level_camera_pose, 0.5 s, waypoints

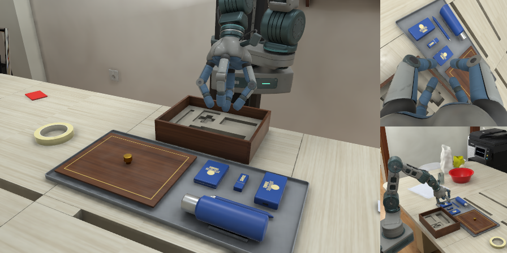R 85 300 702, -12 83 -54, -95 5 30, 46, tips 0 -33 157, 33 0 157, 0 32 157, -33 0 157. Base. Camera 465, 0 46 89, 100 -1 0
R521575426488583446405505530046t500500500i500500500m500500500r500500500 B500500500

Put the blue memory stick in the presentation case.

R528590406495597477401492489047i501500500m500501500r499500500
